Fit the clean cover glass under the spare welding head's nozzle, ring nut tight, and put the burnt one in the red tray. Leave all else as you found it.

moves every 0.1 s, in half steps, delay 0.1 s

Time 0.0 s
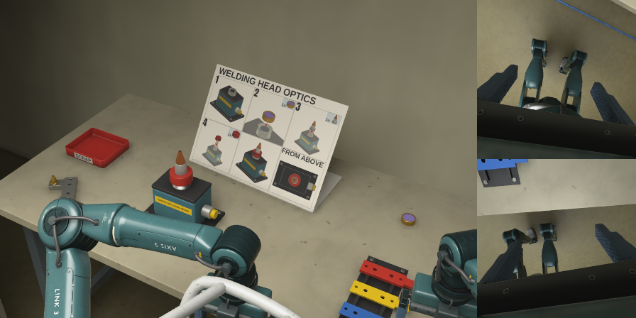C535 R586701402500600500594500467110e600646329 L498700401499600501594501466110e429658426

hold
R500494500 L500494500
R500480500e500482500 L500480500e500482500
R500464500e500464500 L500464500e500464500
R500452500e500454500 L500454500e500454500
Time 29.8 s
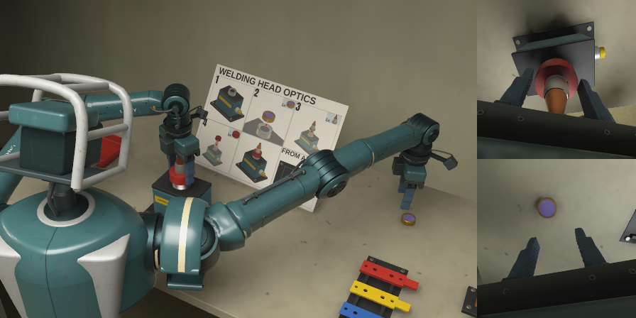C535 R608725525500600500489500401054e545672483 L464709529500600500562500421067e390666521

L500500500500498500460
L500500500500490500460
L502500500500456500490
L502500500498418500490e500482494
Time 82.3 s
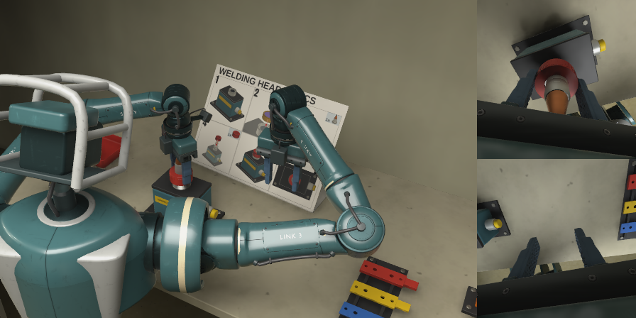C535 R525694500500600500592500460053e556672440 L464710529500600500536500407057e391670522

hold
hold
L500500500500498500510
L500500500500490500500
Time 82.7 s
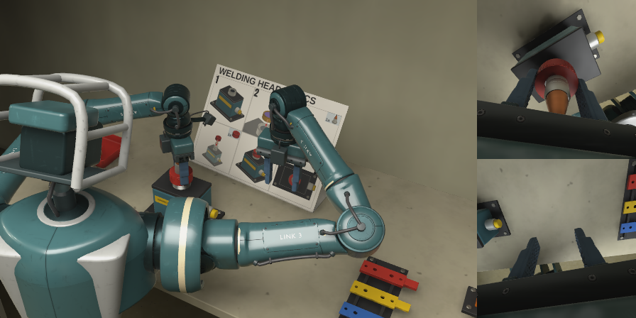C535 R525694500500600500592500460053e556672440 L464710529500600500532500405057e391670522

L500500500500456500500
L500500500500418500500
L500500500500400500500
L500500500500396500500
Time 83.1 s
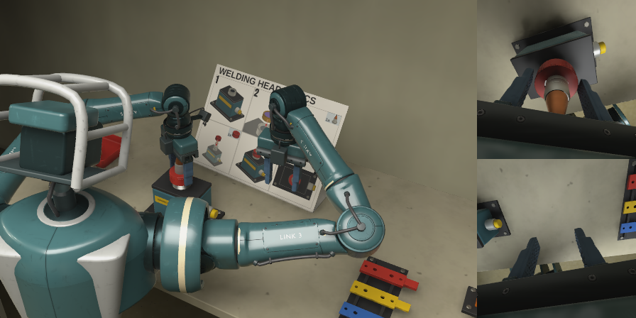C535 R525694500500600500592500460053e556672440 L464710529500600500561500421067e391669522

L500500500500396500500
L500500500500398498500
L500500500498396498500
L498500500498396498500e496484498
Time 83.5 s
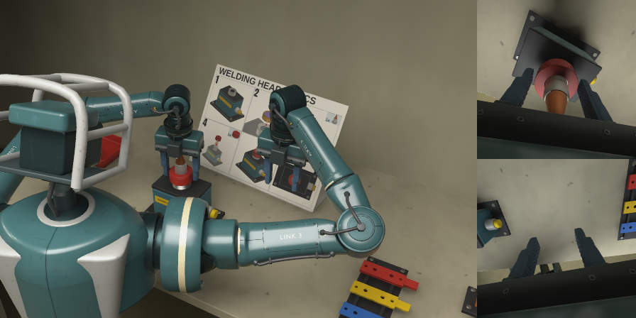C535 R525694500500600500592500460053e556672440 L464710529500600501600500495067e390667522

L500500500500396500500
L500500500500398500500
L500500500498396500500
L500500500498396498500
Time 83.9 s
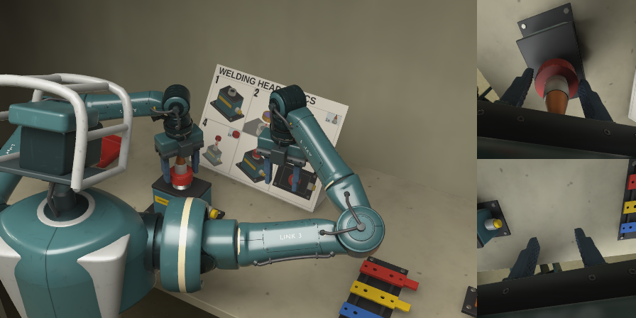C535 R525694500500600500592500460053e556672440 L464710529500600500580500560067e390664521

L500500500500396498500
L500500500500398500500
L500500500500398500500
L500500500500396500500
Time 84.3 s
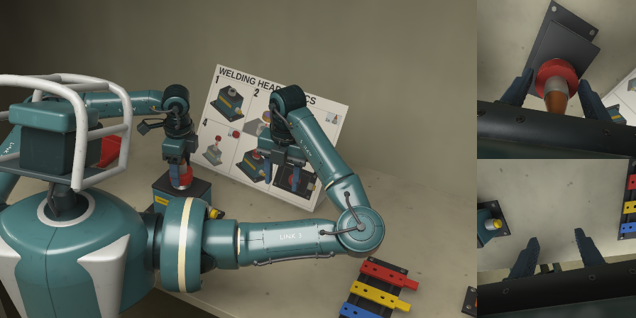C535 R525694500500600500592500460053e556672440 L464710529500600500515500599067e390662520

L500500498498396498500
L500500500500396498500
L500500500500396500500e501476490
L500500500498396500500
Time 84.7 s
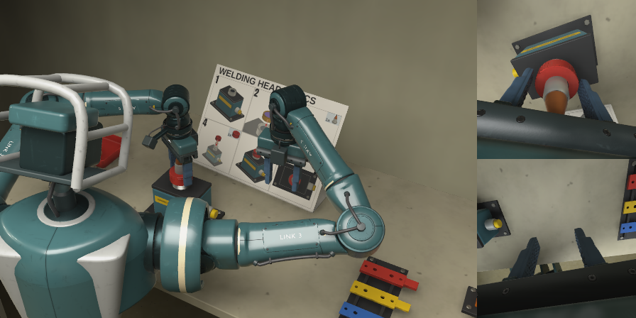C535 R525694500500600500592500460053e556672440 L464710529501600500441500581067e389659519

L500498500498398498500
L500498500500398500500
L500500500500396500500
L500500500500396500500
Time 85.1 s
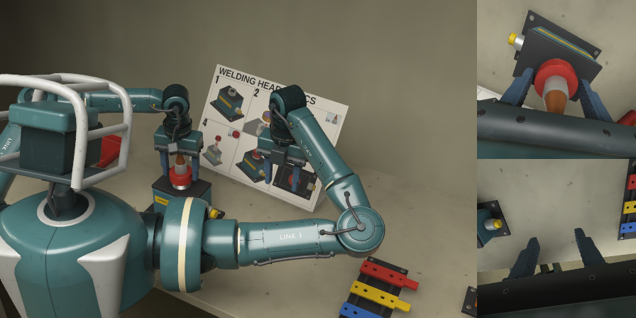C535 R525694500500600500592500460053e556672440 L464710528500600500401500516067e390654517

L500500500498396498500
L500500500498398498500
L500500500500398500500
L500500500500404500500
